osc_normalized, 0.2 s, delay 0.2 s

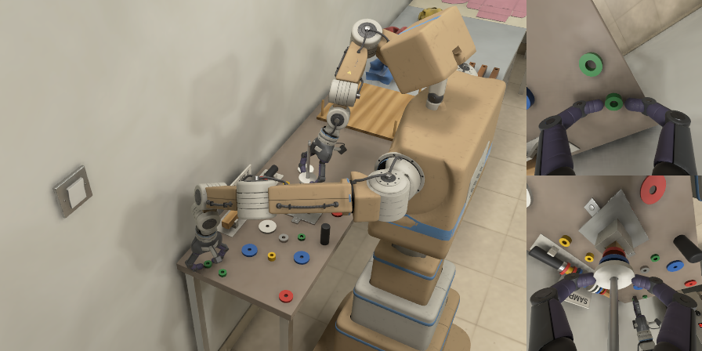R 365 -10 123, 26 31 -91, -77 64 0, 47, tips 0 -32 132, 0 31 132. L 508 349 -1, 12 -7 -99, 49 87 0, 28, tips 0 22 130, 0 -22 130. Base. Camera -219 1226 1275, 40 -66 -64, -87 -50 -2

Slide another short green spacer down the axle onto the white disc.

[0.000, 0.000, 0.000, 0.000, 0.000, 0.000, 0.48, 0.000, -0.011, 0.001, 0.000, 0.018, 0.004, 0.001, 0.003, 0.005, 0.000, 0.000, 0.000, 0.60, 0.000, -0.033, -0.001, 0.000, 0.044, -0.005, 0.000, 0.000, 0.000]
